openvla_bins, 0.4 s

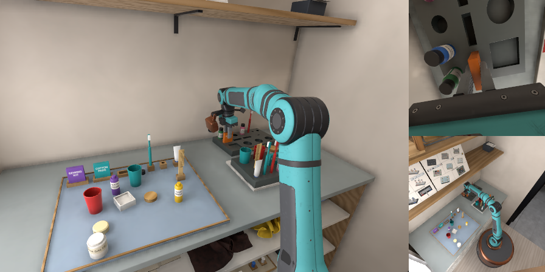R 131 -4 1181, 7 87 48, 50 39 -78, 15. Camera 557, 5 -91 -42

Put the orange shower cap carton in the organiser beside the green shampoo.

128 129 129 128 128 128 30
